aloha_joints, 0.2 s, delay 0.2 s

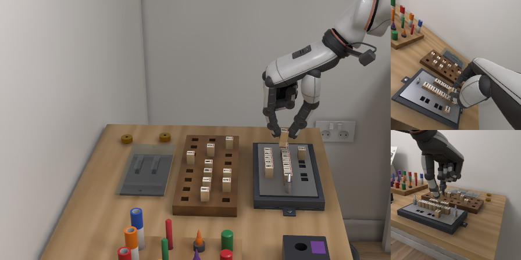R joints 75 -8 123 31 54 -94, 306 -406 104, 6 -4 -100, 92 -38 7, 2, tips 22 50 176, 23 82 178, 9 63 89, -14 61 79, -31 59 72. Torso joints 365. Base. Camera 782 586 642, -25 -86 -44, -96 28 -2
[1.305, -0.146, 2.147, 0.539, 0.946, -1.637, 0.01, 0.022, 0.050, 0.176, 0.023, 0.082, 0.178, 0.009, 0.063, 0.089, -0.014, 0.061, 0.079, -0.031, 0.059, 0.072, 0.365, 0.000, 0.000, 0.000]

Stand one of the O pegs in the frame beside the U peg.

[1.395, -0.177, 2.224, 0.547, 0.987, -1.753, 0.00, 0.023, 0.061, 0.173, 0.024, 0.070, 0.174, 0.009, 0.063, 0.089, -0.014, 0.061, 0.079, -0.030, 0.059, 0.072, 0.365, 0.000, 0.000, 0.000]
